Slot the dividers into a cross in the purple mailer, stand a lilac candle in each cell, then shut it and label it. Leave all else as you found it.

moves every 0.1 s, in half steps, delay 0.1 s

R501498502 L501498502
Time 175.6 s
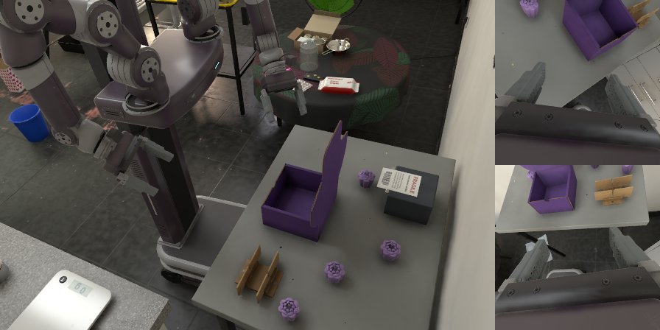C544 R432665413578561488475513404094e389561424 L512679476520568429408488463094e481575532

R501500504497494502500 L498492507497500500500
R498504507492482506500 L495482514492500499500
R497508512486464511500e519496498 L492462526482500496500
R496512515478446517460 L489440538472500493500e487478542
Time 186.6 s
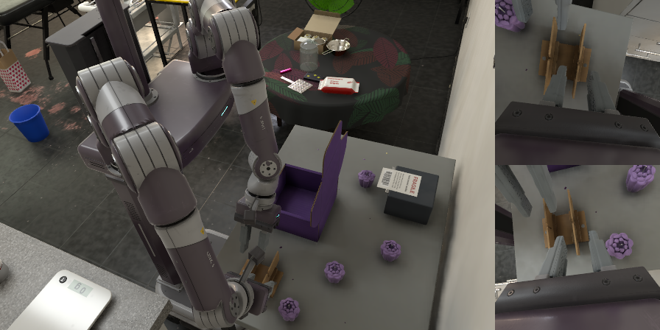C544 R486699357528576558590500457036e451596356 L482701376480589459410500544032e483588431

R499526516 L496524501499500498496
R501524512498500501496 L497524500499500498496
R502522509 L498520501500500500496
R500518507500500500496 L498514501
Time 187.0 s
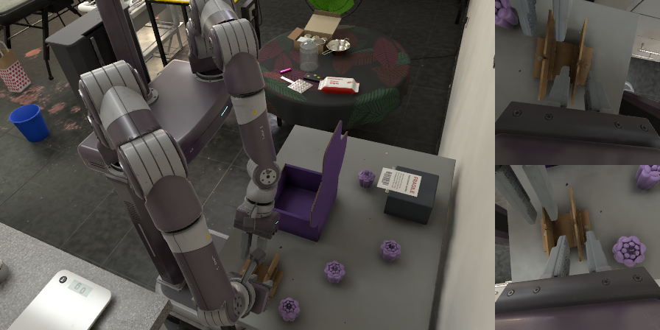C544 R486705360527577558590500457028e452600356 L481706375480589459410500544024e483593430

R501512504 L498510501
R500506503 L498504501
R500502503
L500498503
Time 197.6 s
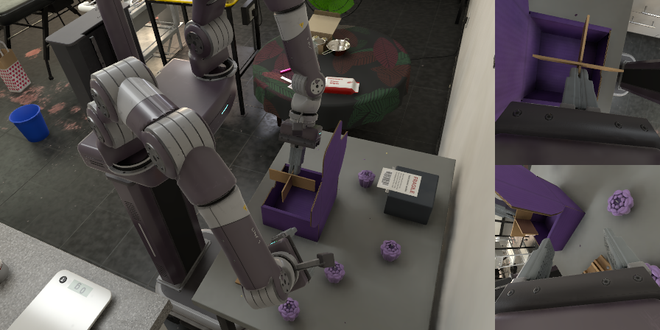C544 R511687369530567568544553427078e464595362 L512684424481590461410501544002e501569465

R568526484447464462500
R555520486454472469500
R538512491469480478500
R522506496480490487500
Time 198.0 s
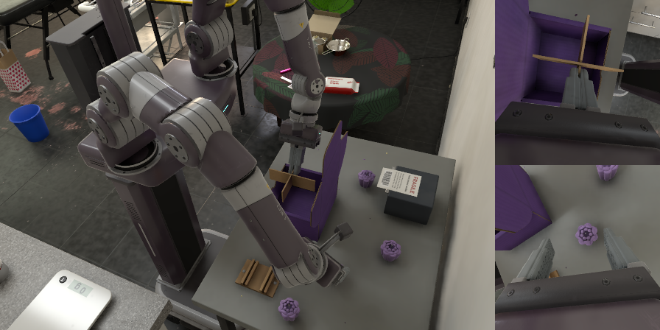C544 R525693365535580548572510431078e469596368 L512684424481590461410500544002e501569465

R509502498491496494500
hold
hold
hold
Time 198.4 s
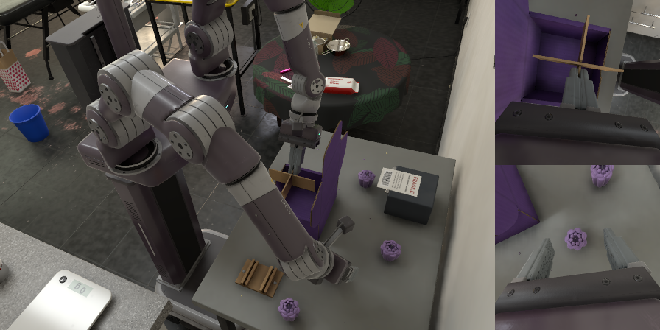C544 R528694364537582543576500434078e470596369 L512684424481590460410500544002e501569465

hold
R497498502
R496498501
hold
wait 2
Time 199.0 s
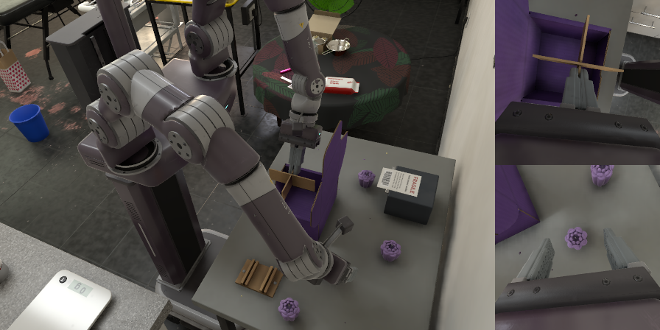C544 R528694364537582543575500434078e470596369 L512684424481590460410500544002e501569465

R499502506 L504502499499500498504
R500506507 L510506497
R500514510 L518514497
R502520513500500500494 L526524495498500501500
R502526516 L524536495
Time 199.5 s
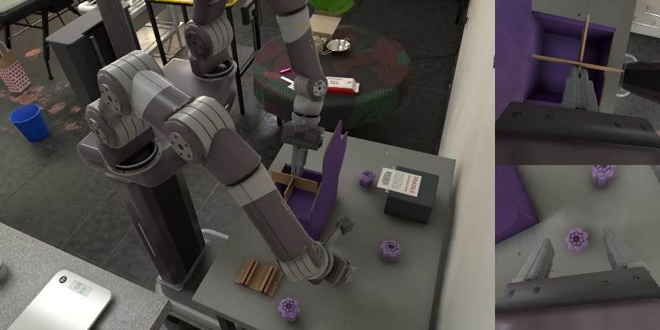C544 R528696365537582543575500434078e470597369 L514686424481590460410501544002e502571464

R502528513499500498494 L516546498
R500526510 L506554501
R500526507499502498497 L500558503
R499524506500502500500 L497556502
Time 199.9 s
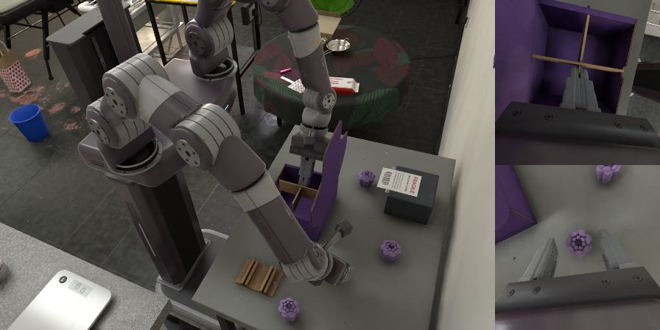C544 R529702368538582543576500434065e472602370 L518696423480589460410500544002e508580462

R498524504 L500548503
R500520503 L500536503
R500516503 L500526503
R500510503 L498514501
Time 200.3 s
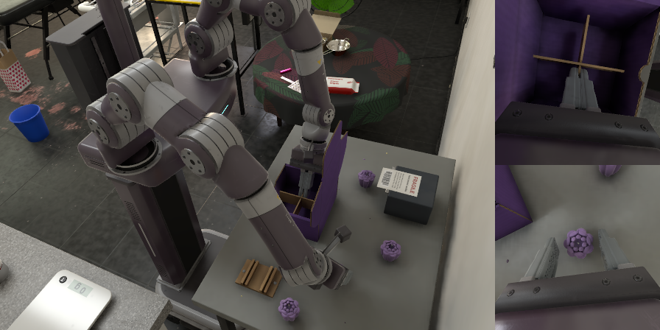C544 R529708368538582543575500434062e473606369 L518707423481589460410501544002e511590460

R498506501 L497508502
hold
hold
hold
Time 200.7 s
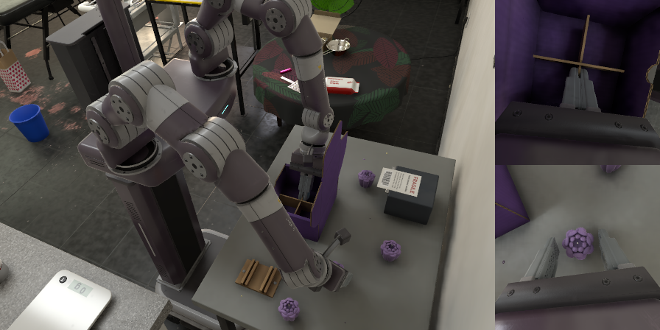C544 R529709368538582543575500434062e473608369 L518709423481589460410501544002e511592460

R500498503500500500494
hold
R498498501500500500497
hold
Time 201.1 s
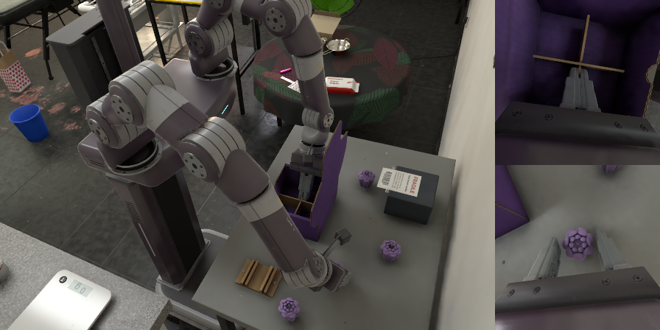C544 R529709368538582543575500434056e473608369 L518709423481589460410501544002e511592460

R498498501500500500494
hold
R498498501499500498496
hold
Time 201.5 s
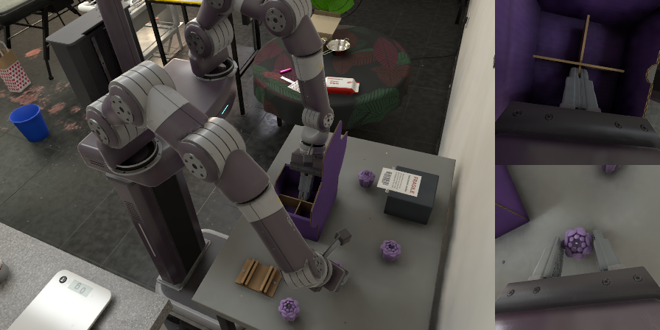C544 R529709368538582543575500434047e473608369 L518709423481589460410501544002e511592460

R498498501500500500500
hold
hold
R500490503 L500498503500500500512
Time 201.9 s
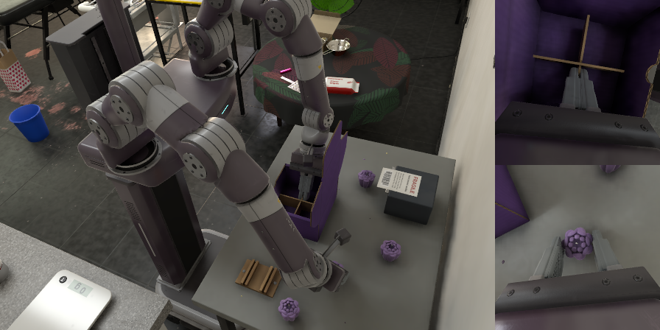C544 R529709368538582543575500434045e473608369 L518709423481589460410501544002e511592460

R498480504
R494464502500502503500 L498494501
R488452504499508506500 L498486501
R472446506497520512500 L498472501
